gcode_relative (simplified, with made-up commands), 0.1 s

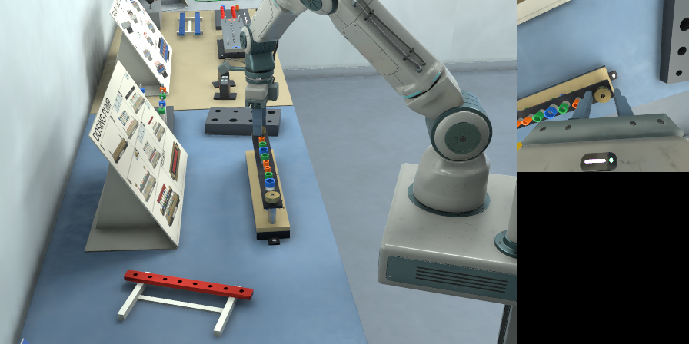R 523 -195 104, 0 0 -100, 9 -100 0, 40. Base. Camera 65 1327 844, 26 -84 -48, -96 -29 -1

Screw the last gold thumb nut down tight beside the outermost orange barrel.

G91 G1 X-0.1 Y0.6 Z-1.0 A-0.2 B-0.1 C12.0 S39.6
